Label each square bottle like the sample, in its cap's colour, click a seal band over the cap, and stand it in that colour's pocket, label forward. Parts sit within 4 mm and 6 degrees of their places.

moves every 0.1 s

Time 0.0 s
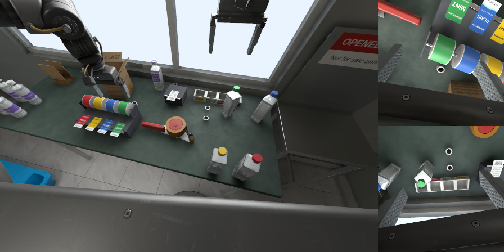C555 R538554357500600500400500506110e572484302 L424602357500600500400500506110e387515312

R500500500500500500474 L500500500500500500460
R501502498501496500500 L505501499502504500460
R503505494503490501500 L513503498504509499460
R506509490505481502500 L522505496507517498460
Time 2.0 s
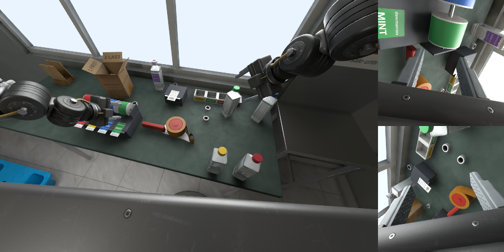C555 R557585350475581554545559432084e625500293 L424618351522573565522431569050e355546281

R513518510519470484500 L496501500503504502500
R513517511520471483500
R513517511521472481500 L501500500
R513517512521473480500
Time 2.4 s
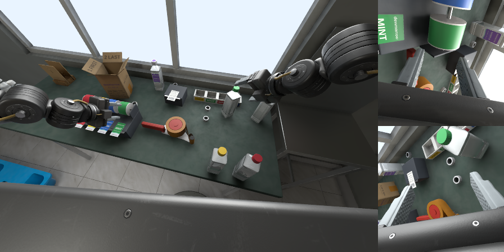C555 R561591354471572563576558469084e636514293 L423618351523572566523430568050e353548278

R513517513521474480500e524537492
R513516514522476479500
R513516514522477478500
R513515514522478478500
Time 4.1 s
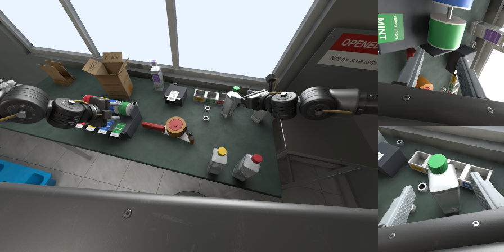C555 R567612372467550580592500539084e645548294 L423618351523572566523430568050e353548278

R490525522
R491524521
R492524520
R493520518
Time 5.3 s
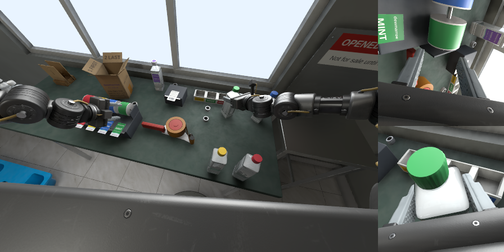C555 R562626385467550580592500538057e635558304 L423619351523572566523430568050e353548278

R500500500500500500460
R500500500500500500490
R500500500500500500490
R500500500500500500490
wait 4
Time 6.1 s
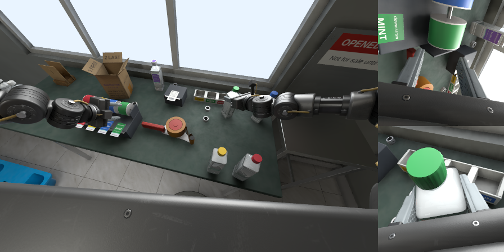C555 R561626385467550580592500538054e635558304 L423618351523572566523430568050e353548278

R501488500499500501500e500488501
R503477499497501502500
R512467498491504509500
R522466495484508516500
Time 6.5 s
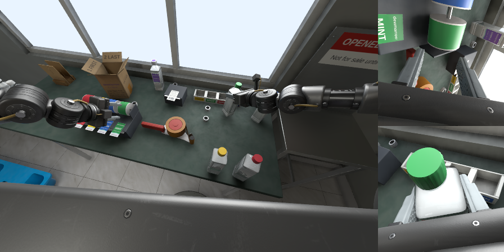C555 R563619384466553577593507536054e637551302 L423618351523572566523431568050e353548277

R525469493479511521500
R519473491476514522500
R509477491474515521500
R499479491473516520500e495476501
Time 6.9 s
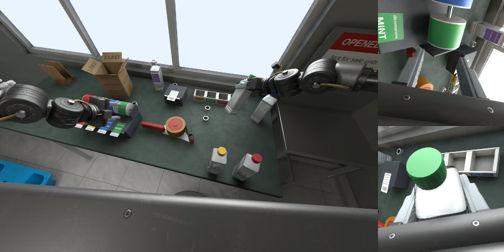C555 R571609381460566564590543511054e642541296 L423618351523572566523430568050e353548278

R490481490472518519500
R482482488472519517500
R475482488472519516500
R469483488472520514500
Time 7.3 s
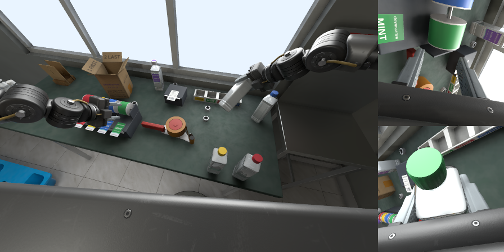C555 R566602377457576548576559474054e637533300 L423618351523572566523430568050e353547278

R464484488471521512500
R459484488471521511500
R455484487471522510500e464486523
R455484487471522508500
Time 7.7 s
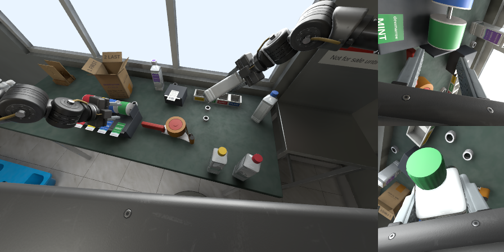C555 R549596371455585526549548427054e624527309 L423618351523572566523430568050e353547278

R456484488472521506500
R459485490475520504500
R468488493481515502500
R479490495487510502500
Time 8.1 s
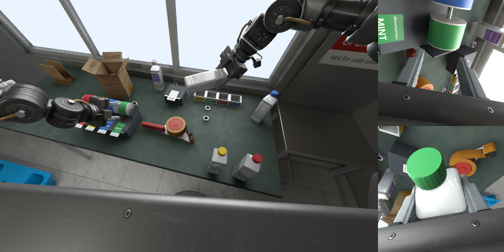C555 R533591367456589508523520405054e608524317 L424618351523572566523430568050e353548278

R490493497493505502500
hold
hold
hold
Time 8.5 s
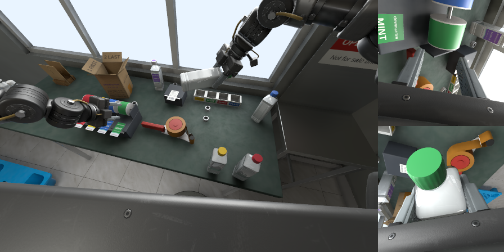C555 R530589367455589504519514403054e605524318 L423618351523572566523430568050e353548278

hold
B496500503
B483500511
B468499522
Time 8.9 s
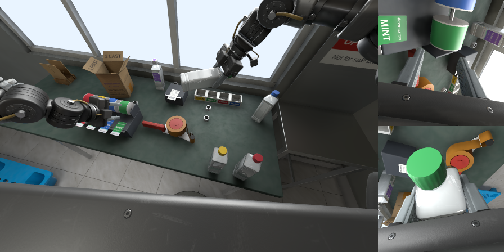C556 R530590366455589504519513403054e605523316 L423618350523572565523431568050e353547276

R498495493 B460499529
R496493491501500501500 L497496491 B462499526
B472500518
R503501504 L502501504
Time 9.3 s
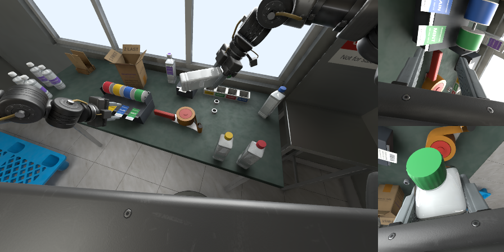C555 R530588368455589505519515403054e606524321 L424617352523571566523430567050e354548280

L504503508499500501500
hold
hold
R498494494
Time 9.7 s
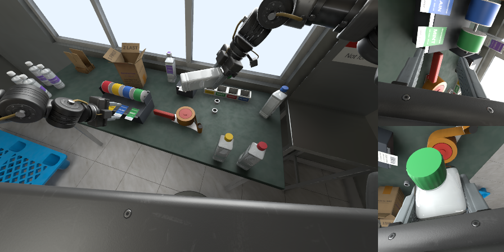C556 R530590366455589503518513403054e604524317 L423618350522572565524431568050e353547276

hold
hold
hold
hold
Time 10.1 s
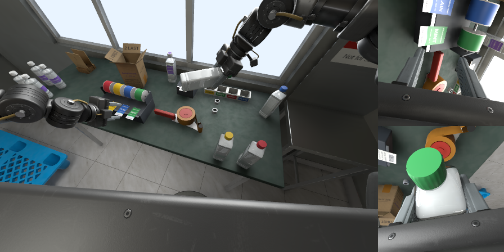C555 R530589367455589504519514403054e605524318 L423618351523572566524431568050e353547278

hold
L500500497501500500493
L500506497503500499500
L500514497506500497500
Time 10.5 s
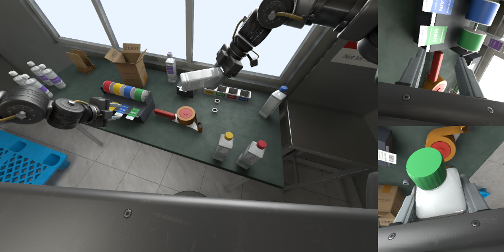C555 R530589367455589504519514403054e605524319 L424618351523571566524430567045e353549278

L500520496509500496500
L498523494511500496500
L497519494510500497500
L497514495508500498500
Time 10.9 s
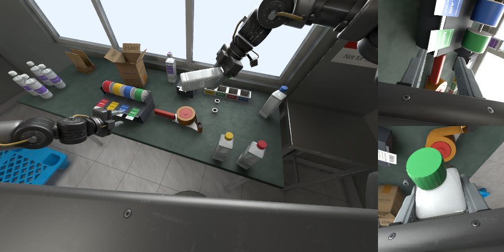C555 R530589367455589504519514403054e605524318 L423628349526561575520420557043e351557271

L499507497
R501499500 L499503499
L500500500
hold
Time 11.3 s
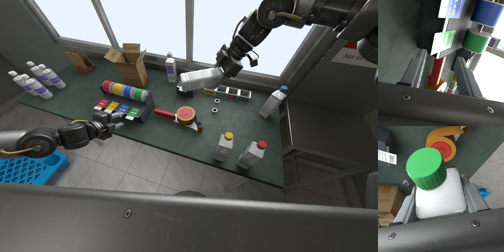C555 R530589367455589504519514403054e605524318 L423630348527557577519418554043e351559270

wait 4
L501499499
hold
L500499499
hold
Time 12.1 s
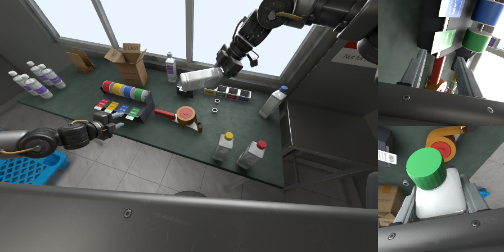C555 R530589367455589504519514403054e605524318 L423629348527557577519418554043e351559270

hold
L501505506501500500500
L503509512
L505511515
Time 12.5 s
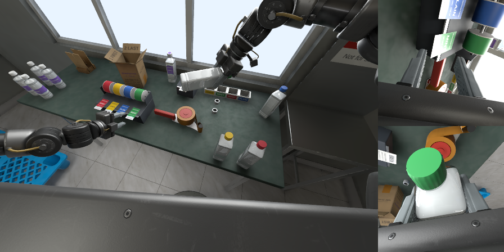C555 R530589367455589504519514403054e605524318 L424632351527557578519418554043e352560273

L504510514
L504510513
L504509512
L504508511
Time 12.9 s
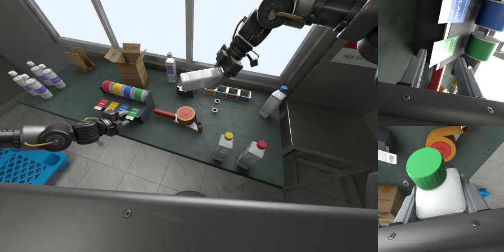C555 R530589367455589504519514403054e605524318 L425636357527557578519418554043e355562280

L504507510
L503504506
hold
hold
